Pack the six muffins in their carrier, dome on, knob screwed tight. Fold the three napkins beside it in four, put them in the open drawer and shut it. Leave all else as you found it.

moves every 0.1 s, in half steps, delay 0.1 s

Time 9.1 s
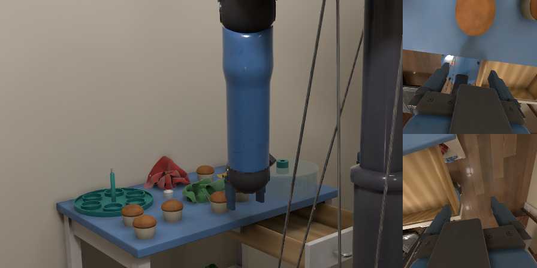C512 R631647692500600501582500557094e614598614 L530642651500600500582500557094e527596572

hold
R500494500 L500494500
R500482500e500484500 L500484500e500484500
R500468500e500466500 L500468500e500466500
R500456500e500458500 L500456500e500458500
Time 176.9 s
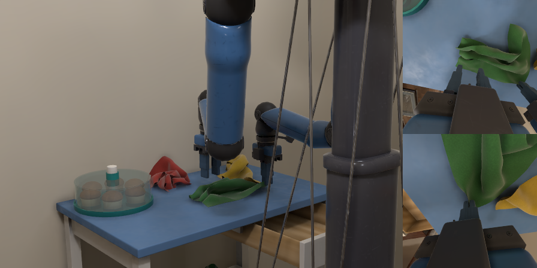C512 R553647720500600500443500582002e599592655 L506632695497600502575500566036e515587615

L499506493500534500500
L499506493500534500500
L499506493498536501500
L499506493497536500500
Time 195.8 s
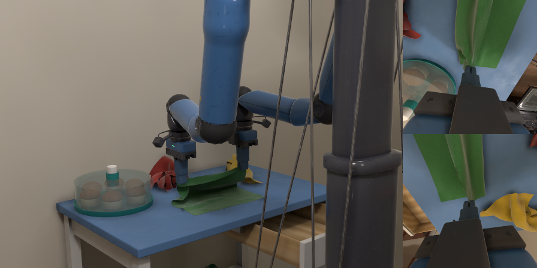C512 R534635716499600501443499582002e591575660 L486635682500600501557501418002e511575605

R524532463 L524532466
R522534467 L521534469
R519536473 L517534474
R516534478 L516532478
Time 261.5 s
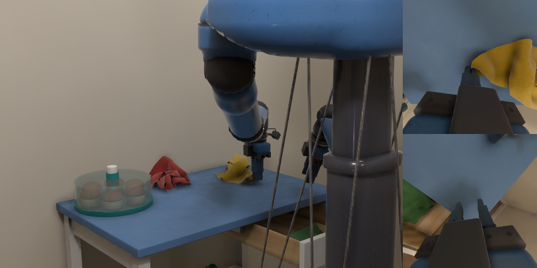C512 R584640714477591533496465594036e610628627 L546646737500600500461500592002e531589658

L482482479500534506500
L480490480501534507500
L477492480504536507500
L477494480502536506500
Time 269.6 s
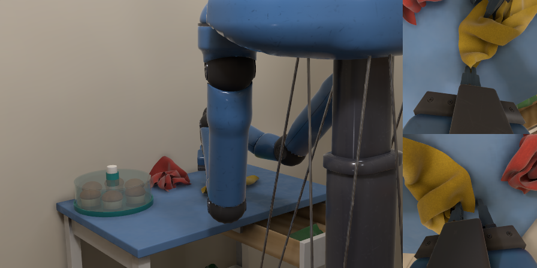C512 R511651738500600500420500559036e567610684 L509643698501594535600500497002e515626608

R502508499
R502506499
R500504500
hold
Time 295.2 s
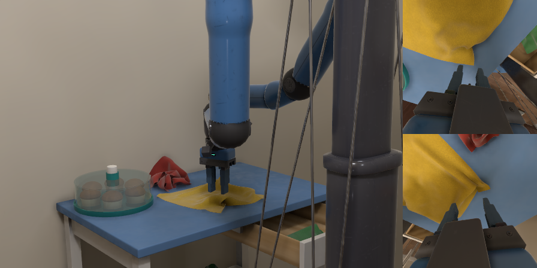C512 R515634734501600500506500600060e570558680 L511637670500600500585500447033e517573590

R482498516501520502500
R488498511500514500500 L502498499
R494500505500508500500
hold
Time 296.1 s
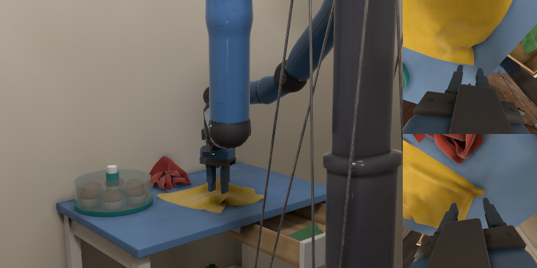C512 R512635737500600500518500598060e567554684 L512637670500600500585500447033e517573590

R500542500e502544499 L500540500e500544500
R498538501e500542500 L500536500e500542500
R500526500e502532499 L500526500e500530500
hold
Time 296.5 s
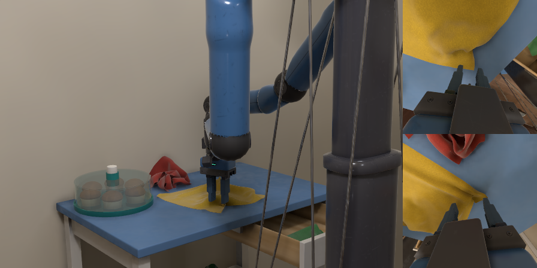C512 R512644737500600500518500598060e567564683 L512646670500600500585500447033e517584590

hold
hold
hold
hold
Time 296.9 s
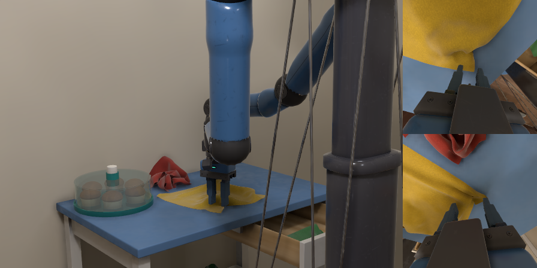C512 R512644737500600500518500598060e567564683 L512647670500600500585500447033e517583590

R503510497 L500506500
R505518496 L500512500
R505522496 L502514499
R502520499 L502512499
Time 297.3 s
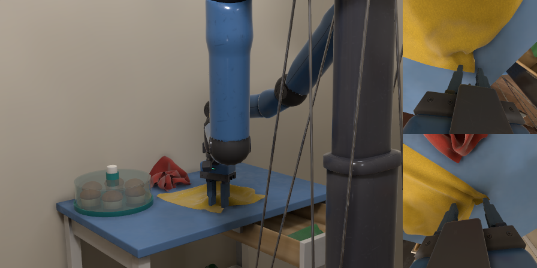C512 R512647736500600500518500598060e567564684 L512648670500600500585500447033e517583590

R502518499 L500510500
R500514500 L500508500
L500504500
hold
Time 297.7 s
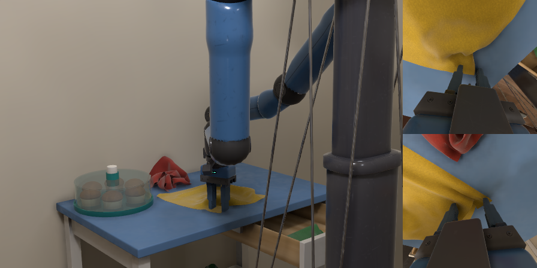C512 R513651736500600500518500598060e566563684 L512651670500600500585500447033e517583590

L500500500
R502500499
L500500500
R500504500 L500504500
R500508500 L500508500
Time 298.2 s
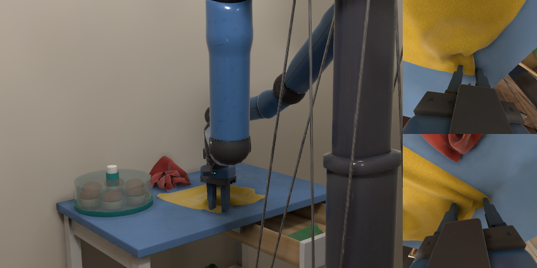C512 R513651736500600500518500598060e566563685 L512651670500600500585500447033e517583591

R500508500 L500508500
R500506500 L500506500
hold
hold
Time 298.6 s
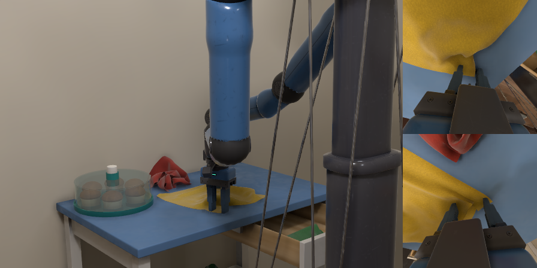C512 R513652736500600500518500598060e565562685 L512652670500600500585500447033e517583591

R500502500500500500497
R500502500500500500509
R500502500500500500490
hold
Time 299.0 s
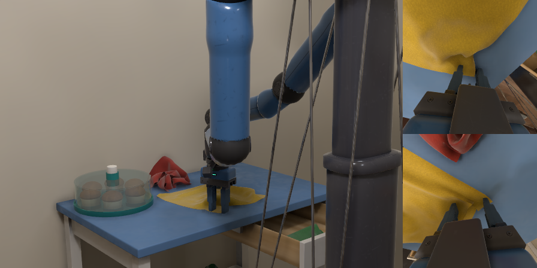C512 R513652736500600500518500598060e565563685 L512652670500600500585501447033e517583591

R500502500499500498505
hold
R500502500500500500509
hold
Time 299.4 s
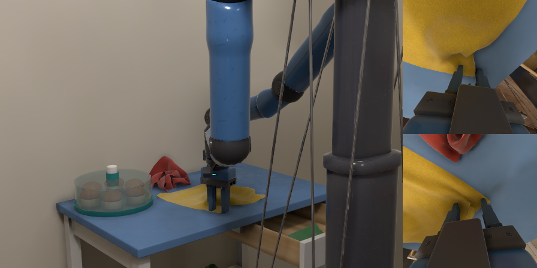C512 R513652736501600500518500598051e565562685 L512652670500600500585501447033e517583591

hold
hold
R500502500500500500497
hold
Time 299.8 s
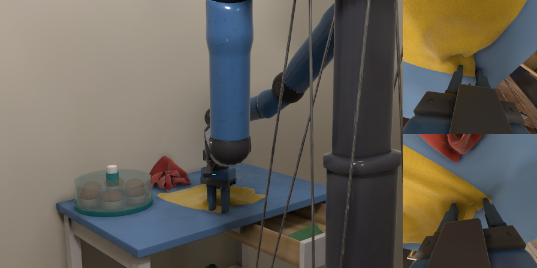C512 R513652736500600500518500598057e565563685 L512652670500600500585501447033e517583591

hold
R500502500499500498536 L500504500499498498497
hold
hold
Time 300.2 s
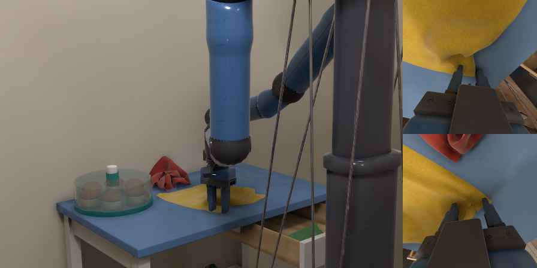C512 R513652736501600500518500598057e565562685 L512652670500600500585500448033e517583591

L502504499500502500497
hold
L502504499499500498497
hold
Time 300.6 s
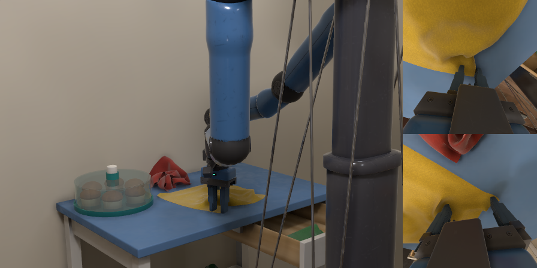C512 R512652736501600500518500598093e565562685 L512652670499600500585501447024e517583591

L500504497500500500497
hold
L500504497499500498497
hold
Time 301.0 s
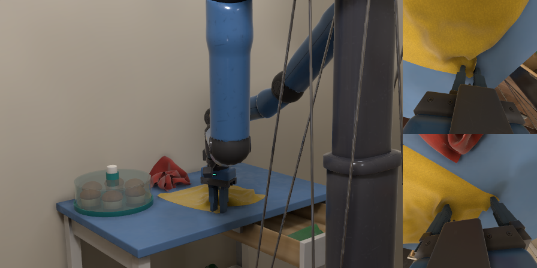C512 R512652736501600500518500598093e565562685 L512652670499600501585501447022e517583591

L502504499499500498497
hold
L502504499500500500497
hold
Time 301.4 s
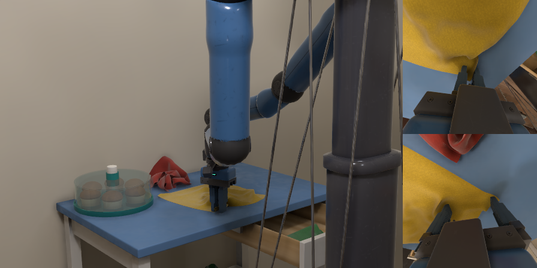C512 R512652736501600500518500598093e565562685 L512652670500600500585500448013e517583591

L499504498499500498497
hold
L502504499500500500497
hold
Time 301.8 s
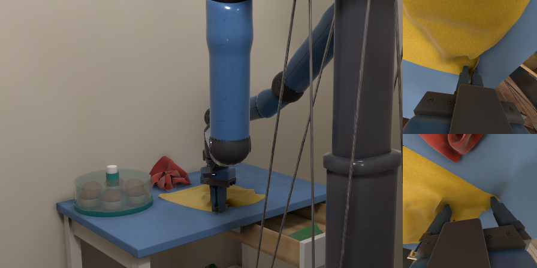C512 R513652736501600500518500598093e565562685 L512652670500600500585500448006e517583591

L500504497499500498497
hold
hold
hold
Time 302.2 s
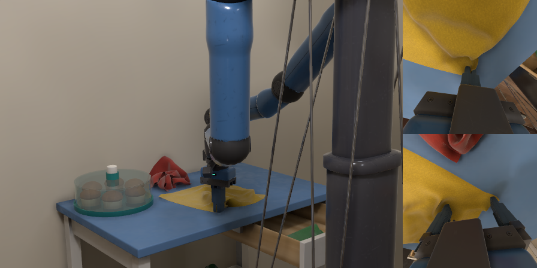C512 R513652736501600500518500598093e565562685 L512652670500600500585500448002e517583591

hold
R503478500500498500497 L500504500500500500507
R504456499498494501500
R511454491498484501500
R520464483500474500500
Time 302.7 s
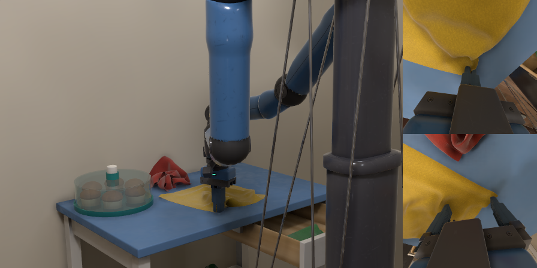C512 R513646736500600500514500599091e569567681 L512652670500600500585500448002e517583591

R526476478500470500497
R530484477500468500500
R531490475499468498497
R530490477499468498500
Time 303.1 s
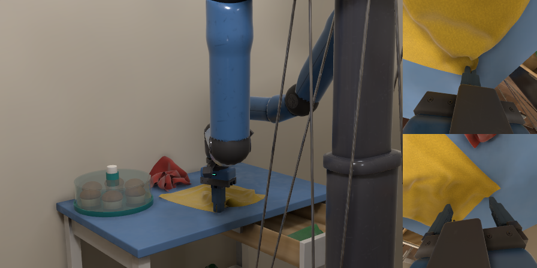C512 R519641731500600500491500600084e576573675 L512652670500600500585500448002e517583591

R530490477500466500497
R531492475500466500500
R530492474499468498497
R529494475500468500500
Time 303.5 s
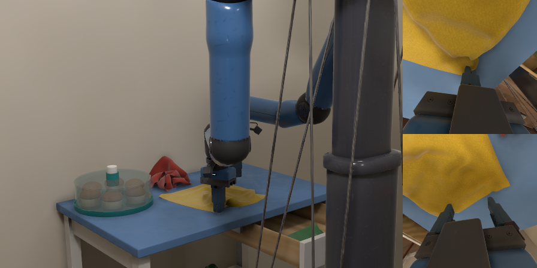C512 R526639725500600500466500594078e583577668 L512652670500600500585500448002e517583591

R529498475500468500497
R530500474499468498500
R530504471499468498497
R530510471500466500500
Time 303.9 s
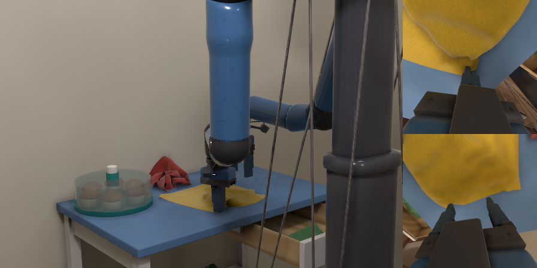C512 R533638719501600500443500582072e589580662 L512652670500600500585500448002e517583591

R530512471500466500497
R530512471500468500500
R529512469498468501497
R528512471498468501500
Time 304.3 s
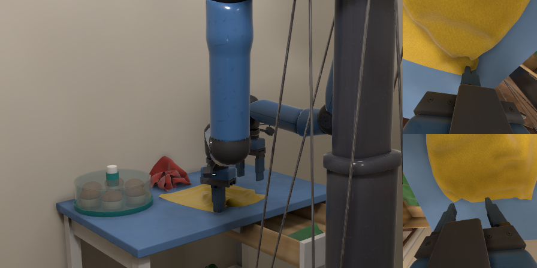C512 R540641713500600501424500565066e596583655 L512652670500600500585500448002e517583591

R527512474500470500497
R524510476500474500500
R518508481499480498497
R512506487499486498500
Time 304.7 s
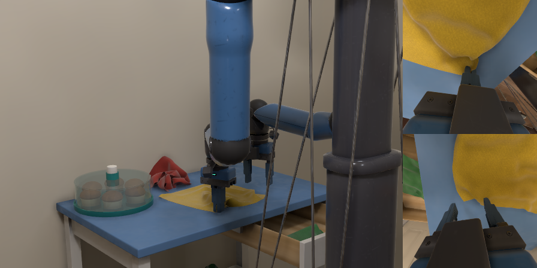C512 R546643707500600500412500547060e602583650 L512652670500600500585500448002e517583591

R505502493500492500497
hold
R500500500500500500497
hold
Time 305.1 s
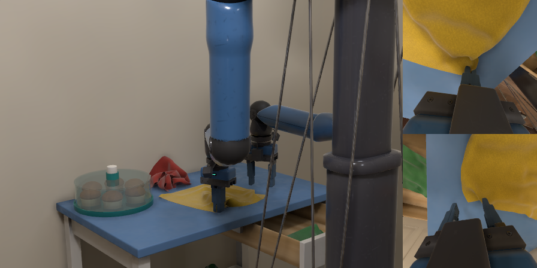C512 R547643705500600500409500542054e603584649 L512652670500600500585500448002e517583591

R500500500500502500497
hold
R500500500500500500497
hold
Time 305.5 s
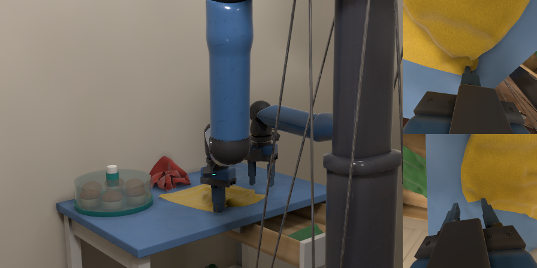C512 R547643705500600500410500543048e603584649 L512652670500600500585500448002e517583591

R500500500500500500497
hold
R498500501500500500497
hold
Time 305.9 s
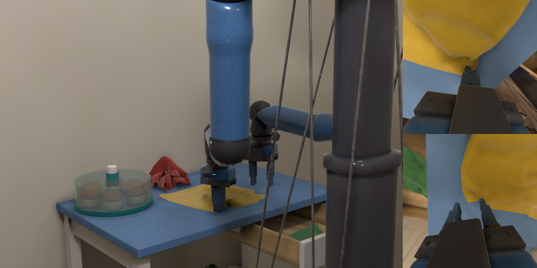C512 R547643705500600500410500543042e603584649 L512652670500600500585500448002e517583591

R500500500500500500497
hold
R500500500500500500497
hold
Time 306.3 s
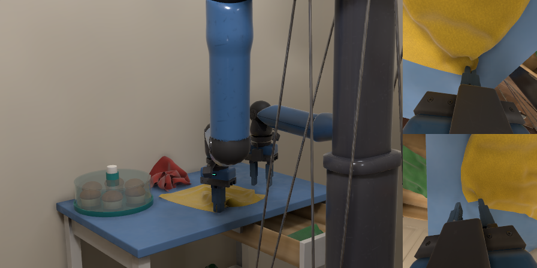C512 R547643705500600501410500543036e603584649 L512652670500600500585500448002e517583591

R500504503500496500497
R498520504500490500500
R497532503500484500500
R498532501499484498500
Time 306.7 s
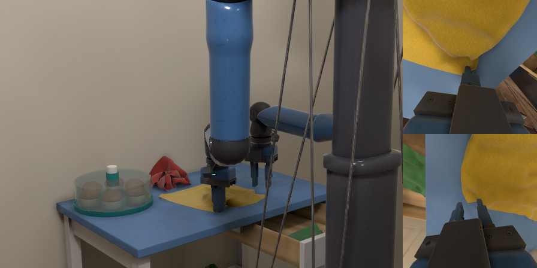C512 R547646706500600501408500538033e602584649 L512652670500600500585500448002e517583591

R500522503500488500500
R498510501
hold
hold
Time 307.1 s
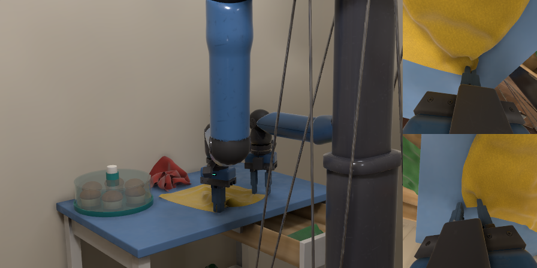C512 R546650706500600500405500531033e602583649 L512652670500600500585500448002e517583591

R500502500
R500506503
R500508503
R500506500
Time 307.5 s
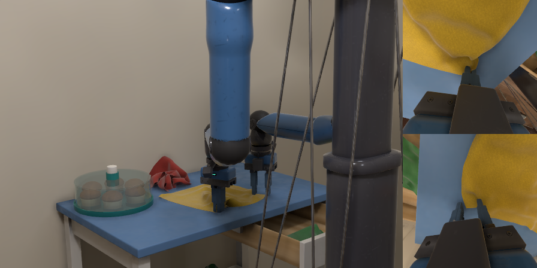C512 R546651706500600501405500532033e602583650 L512652670500600500585500448002e517583591

R500506500
hold
hold
R500506500499500498497
hold
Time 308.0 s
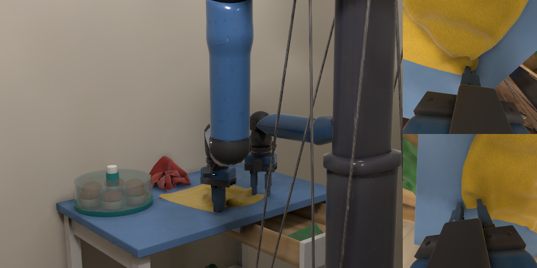C512 R546652706500600501405499532033e602583650 L512652670500600501585500448002e517583591

hold
hold
hold
hold
R502506499499500498497
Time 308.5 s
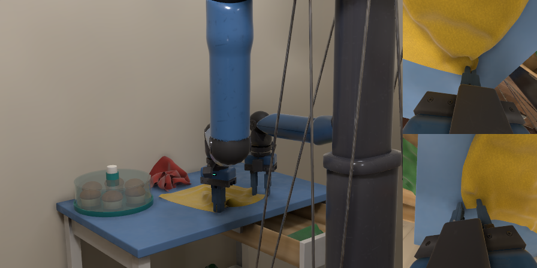C512 R546652706500600501405499532030e602583650 L512652670500600500585500448002e517583591

hold
R502506499499500498497
hold
R503506497499500498497
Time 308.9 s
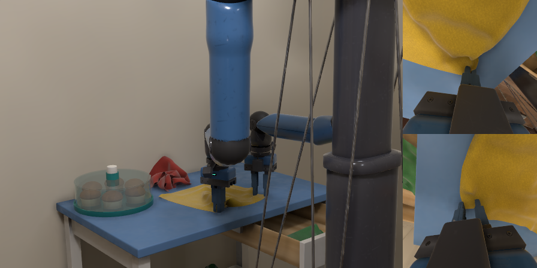C512 R546652706499600501405499532024e602583650 L512652670500600500585500448002e517583591

hold
R502506499499500498497
hold
R504504499499500498497
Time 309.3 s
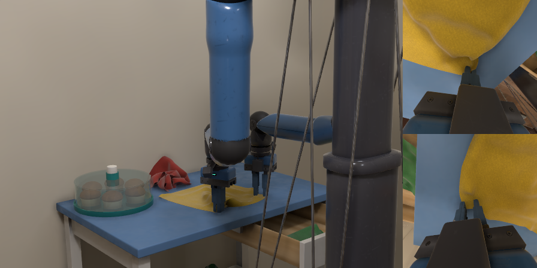C512 R546652706499600501405499531019e602583650 L512652670500600500585500448002e517583591

hold
R502506499499500498497
hold
R502504499499500498497
